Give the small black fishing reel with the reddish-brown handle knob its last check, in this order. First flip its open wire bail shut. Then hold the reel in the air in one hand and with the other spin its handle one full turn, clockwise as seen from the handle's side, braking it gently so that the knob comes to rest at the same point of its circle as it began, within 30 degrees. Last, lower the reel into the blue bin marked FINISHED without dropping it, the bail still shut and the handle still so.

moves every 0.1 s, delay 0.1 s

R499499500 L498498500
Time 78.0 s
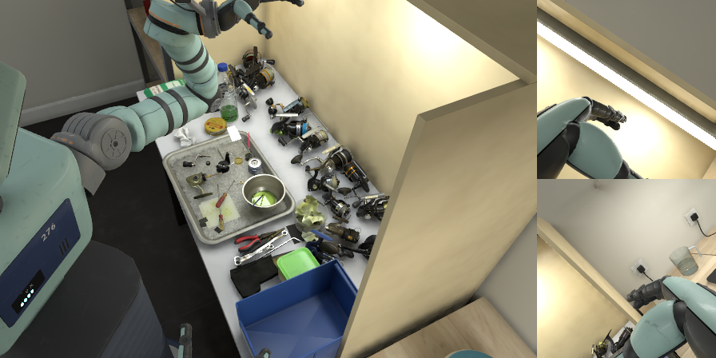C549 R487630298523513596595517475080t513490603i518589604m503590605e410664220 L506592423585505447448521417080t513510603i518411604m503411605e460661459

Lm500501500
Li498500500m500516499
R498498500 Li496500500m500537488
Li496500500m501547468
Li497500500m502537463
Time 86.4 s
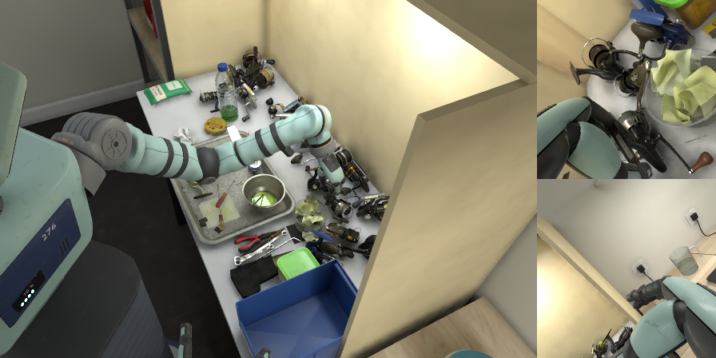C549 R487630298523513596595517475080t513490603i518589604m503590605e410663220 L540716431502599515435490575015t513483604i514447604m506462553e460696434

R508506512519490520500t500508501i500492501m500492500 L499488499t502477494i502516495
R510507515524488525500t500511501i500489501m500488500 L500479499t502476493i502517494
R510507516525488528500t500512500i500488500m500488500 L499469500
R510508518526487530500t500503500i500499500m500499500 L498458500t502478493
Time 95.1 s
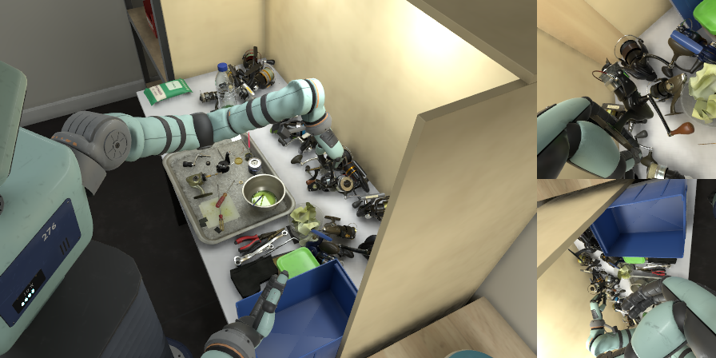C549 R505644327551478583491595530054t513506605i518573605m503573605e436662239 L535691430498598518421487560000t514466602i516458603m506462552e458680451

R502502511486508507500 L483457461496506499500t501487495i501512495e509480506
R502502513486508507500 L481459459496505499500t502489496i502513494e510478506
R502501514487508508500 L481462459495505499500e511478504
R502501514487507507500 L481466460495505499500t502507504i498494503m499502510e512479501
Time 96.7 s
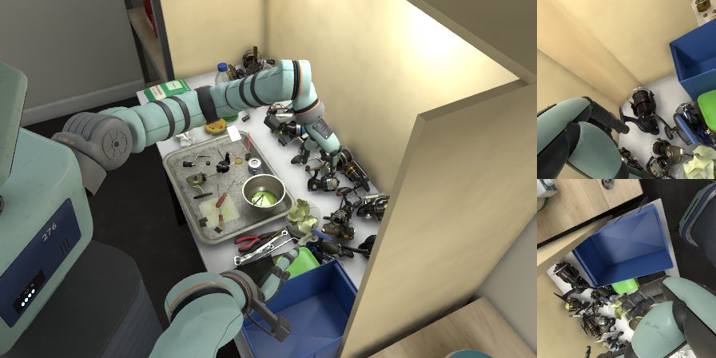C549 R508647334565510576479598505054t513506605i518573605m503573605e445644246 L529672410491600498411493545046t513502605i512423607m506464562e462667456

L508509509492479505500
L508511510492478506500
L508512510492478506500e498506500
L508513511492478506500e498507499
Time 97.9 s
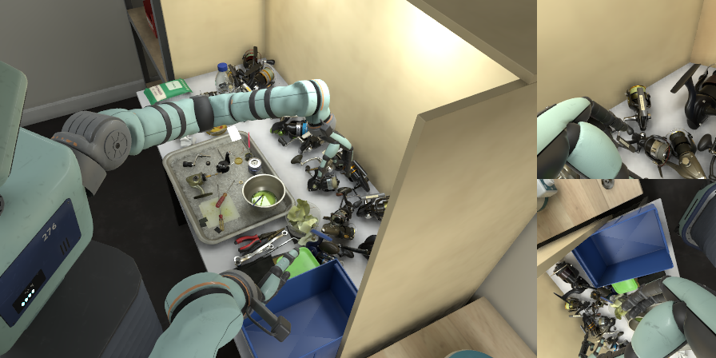C549 R508647335565510576479598505054t513506605i518573605m503573605e445644246 L541693424491585448416466457049t513504604i512421607m506464563e457674456

L506518511494483505500
L506517510494484504500
L505515509495486503500
L503513508496488503500
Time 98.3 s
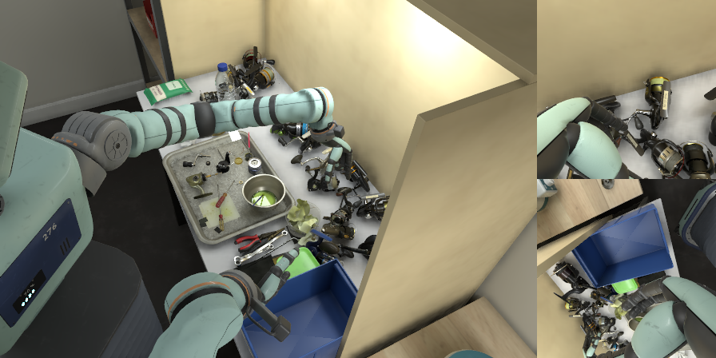C549 R508647334565510576479598505054t513506605i518573605m503573605e445644246 L545701428499579439431456443049t513504604i512421607m506464563e457677454

L503510506497490503500
L502507504498492502500
L500503502
hold
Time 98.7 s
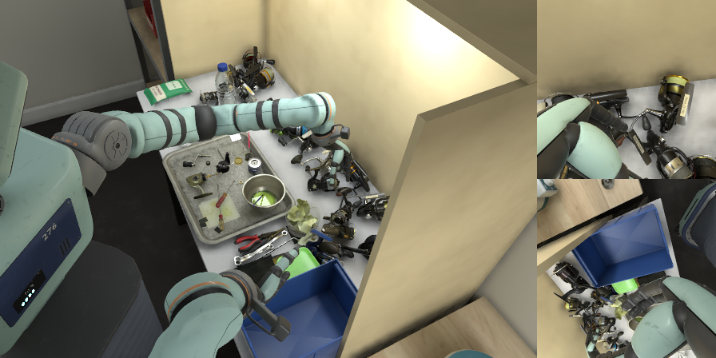C549 R508647334565510576479598505054t513506605i518573605m503573605e445644246 L546705430504577437440451437049t513504604i512421607m506464563e457678453

hold
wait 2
L500505499500502497500
L502512498501504494500
L503514497
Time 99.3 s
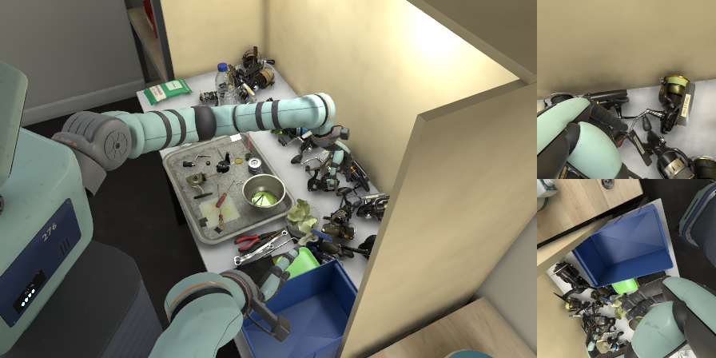C549 R508647334565510576479598505054t513506605i518573605m503573605e445644246 L547708430505577437437453438049t513504604i512421607m506464563e456681452

L504512495
L502510493
L500510491
L500509491
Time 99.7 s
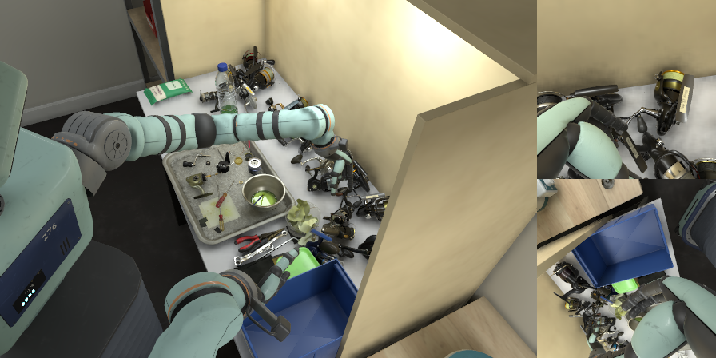C549 R508647334565510576479598505054t513506605i518573605m503573605e445644246 L548714428506578437435455439049t513504604i512421607m506464563e457684450

L500508493i500496498
L499504496i501495498
Li501494497
L499498499i500496498
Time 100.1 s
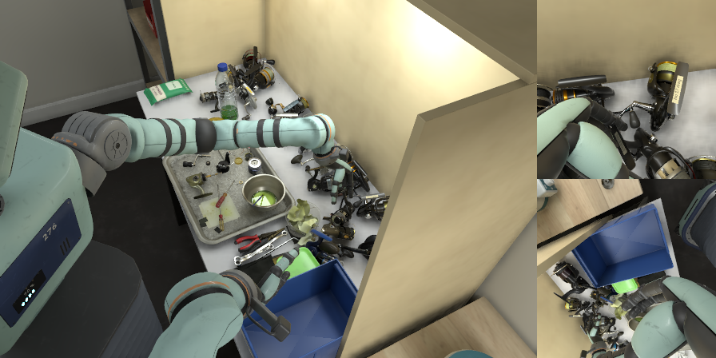C549 R508647335565510576479598505054t513506605i518573605m503573605e445644246 L549717426506578437435455439050t513504604i513420606m506464563e457685449

Li500497499
hold
Lt500496500i500498499
Lt500494500i500500499
Li500499499
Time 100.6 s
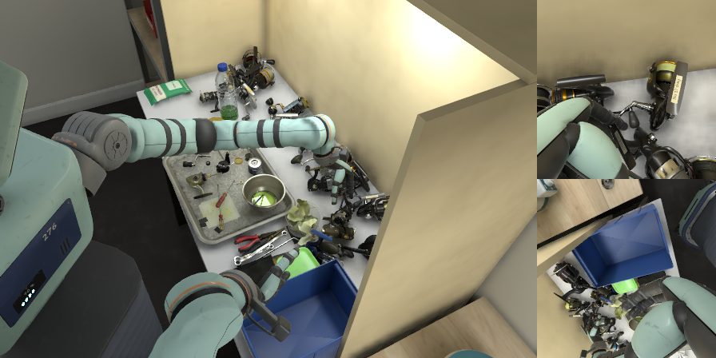C549 R508647334565510576479598505054t513506605i518573605m503573605e445644246 L549717426506578437435455439046t513501605i513421607m506464563e457685449

L499497499t500495500i500494498
Lt500495500
Lt500495500
Lt500496500
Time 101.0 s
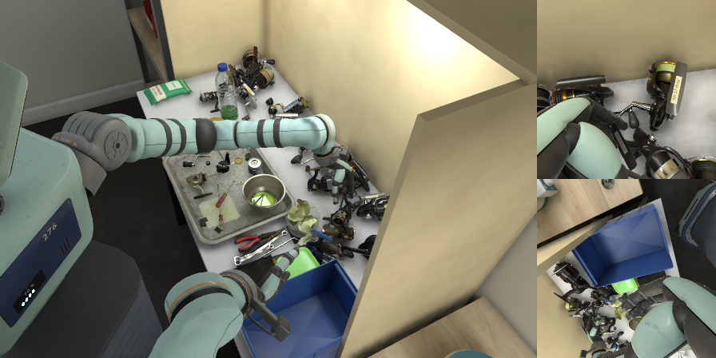C549 R508647334565510576479598505054t513506605i518573605m503573605e445644246 L549717426506578437435455439040t513494604i513419606m506464563e457685448

Lt500496500
Lt500496500
hold
Lt500497500
hold
Lt500497500
hold
Lt500497500
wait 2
Lt500498500
hold
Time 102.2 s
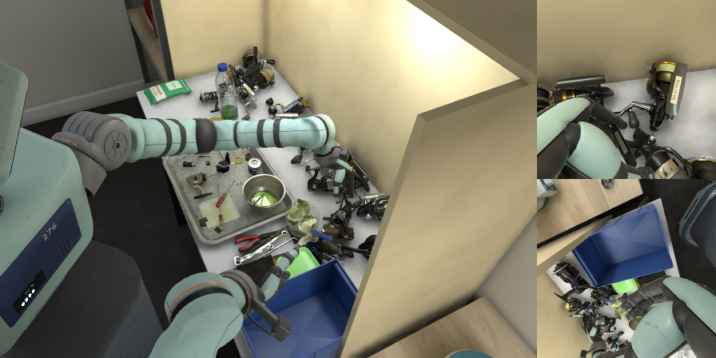C549 R508647335565510576479598505054t513506605i518573605m503573605e445644246 L549717426506578437435455439031t513485604i513418606m506464563e457685448

hold
Lt500498500
hold
Lt500498500
Lt500498500
hold
Lt500498500
L499498500t500498500
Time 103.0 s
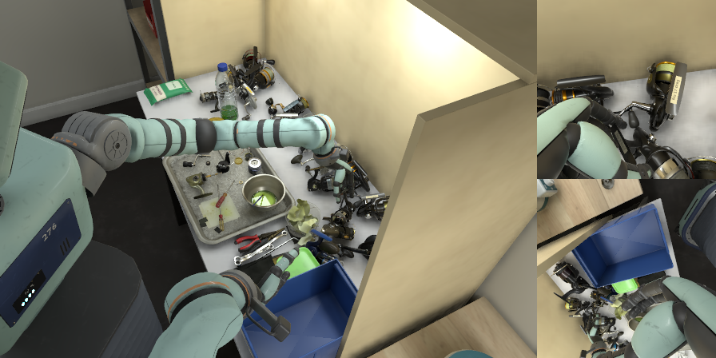C549 R508647334565510576479598505054t513506605i518573605m503573605e445644246 L549717426506578437435455439030t513483604i513418606m506464563e457685448

Lt500502500i500498499
Lt500498499i500502500m500500499
Lt501494499i500507502m500500497
Lt501489498i500509501
Lm500500497
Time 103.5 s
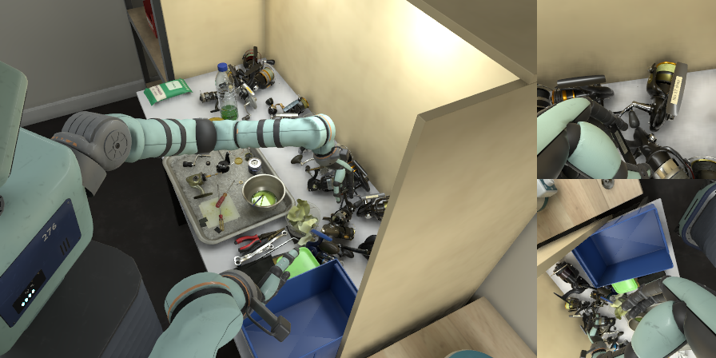C549 R508647335565510576479598505054t513506605i518573605m503573605e445644246 L549717426506578437435455439025t513481604i513423607m506464561e457685448

Li500505500m500500497
Lt500492499i500505500
Lm500500497
Li500505500
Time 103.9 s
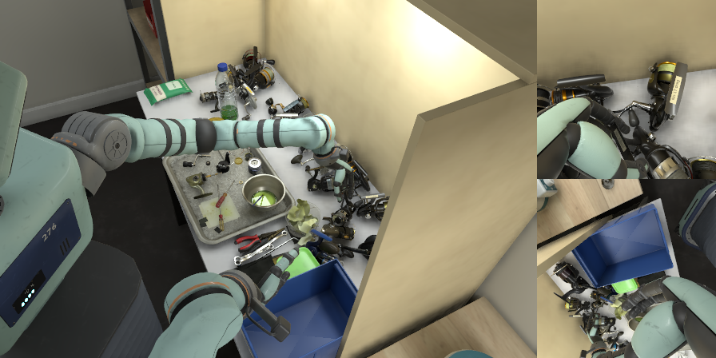C549 R508647334565510576479598505054t513506605i518573605m503573605e445644246 L549717426506578437435455439019t513477603i513427607m506464558e457685448

Lt501492499m500500497
Lt501492498i500505500
Li500505500m500500498
L499497500m500499498
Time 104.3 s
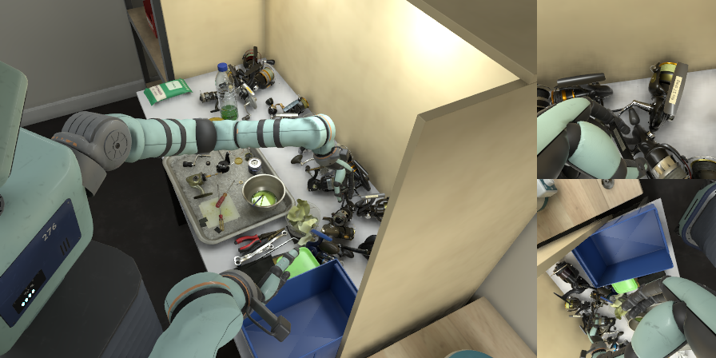C549 R508647335565510576479598505054t513506605i518573605m503573605e445644246 L549717426506578437435455439018t513476603i513428607m506463555e457685448

hold
hold
L498497499
hold
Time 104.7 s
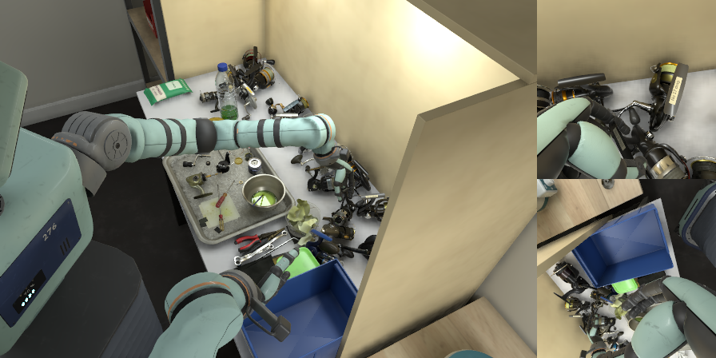C549 R508647335565510576479598505054t513506605i518573605m503573605e445644246 L549717426506578437435455439018t513475603i513428607m506462553e457685449

hold
hold
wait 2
L499496499501502501500
L498494499502505502500
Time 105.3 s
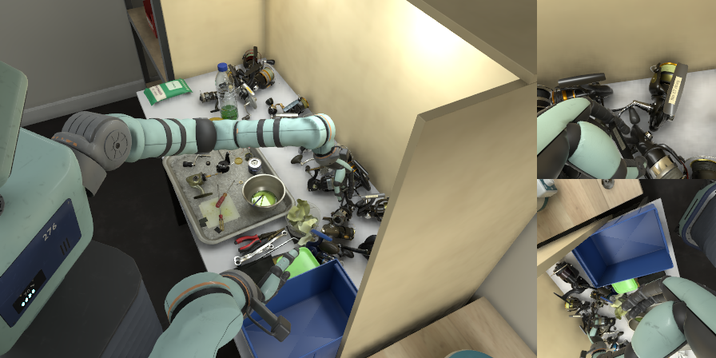C549 R508647335565510576479598505054t513506605i518573605m503573605e445644246 L549717426505578437435455439017t513475603i513428607m506462553e458684449

L499493498504507503500
L500492498505509505500
L501491498506510507500
L502490497508510508500
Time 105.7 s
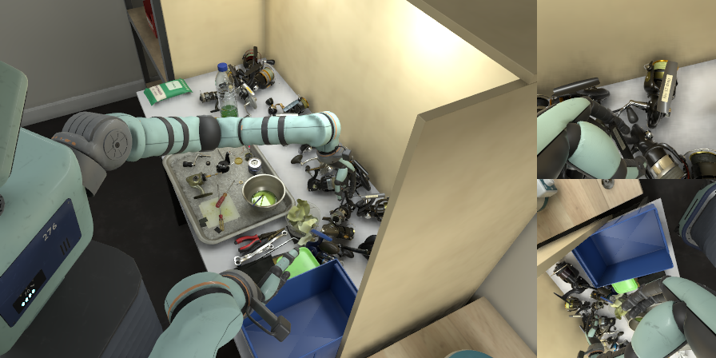C549 R508647335565510576479598505054t513506605i518573605m503573605e445644246 L549714425493581442431454444017t513475603i513428607m506462553e463680447

L503489496510510508500
L504489496511509508500
L503490495510507508500
L503490495510505508500
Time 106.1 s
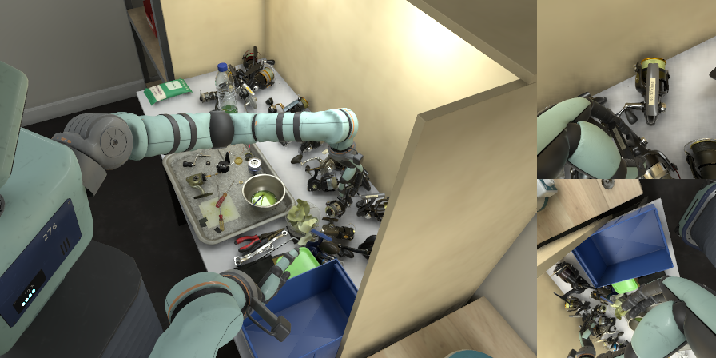C549 R508647335565510576479598505054t513506605i518573605m503573605e445644246 L550711424475587457429454447017t513475603i513428607m506462553e472674443

L502491496508504507500
L501492497506502504500
L499495498503501502500t500495499
hold
